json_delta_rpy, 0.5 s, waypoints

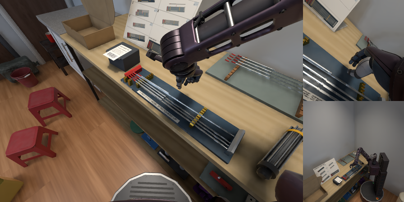R 448 -95 835, 3 0 -100, 76 -65 2, 14, tips 12 26 104, 20 52 106, 5 52 105, -9 34 55, -18 33 50. Base. Head 2 52. Camera 126 2 1146, 62 2 -79, 4 -100 0

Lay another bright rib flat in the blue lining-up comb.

{"arm": {"position": {"x": -16.0, "y": 29.0, "z": -26.0}, "rotation": {"roll": 0.0, "pitch": 1.5, "yaw": 0.5}, "grip": 0.18, "thumb": {"thumb_x": 0.3, "thumb_y": -0.7, "thumb_z": 0.0}, "ring": {"ring_x": -0.1, "ring_y": 0.1, "ring_z": -0.9}, "little": {"little_x": 0.4, "little_y": 0.0, "little_z": 0.2}}, "base": {"forward": 0.1, "left": 0.2, "turn_left": 0.0}}
